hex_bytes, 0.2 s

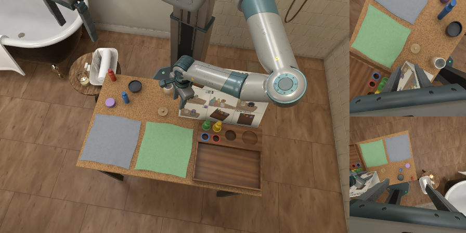R -318 557 548, 0 100 0, -87 0 49, 128. L 33 907 451, -5 100 -4, -48 1 88, 48. Base. Camera 1858, 1 92 38, 100 -2 0

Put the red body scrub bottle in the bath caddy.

7FC8027FF80080080000098AA708187EA83D82D98D800800800
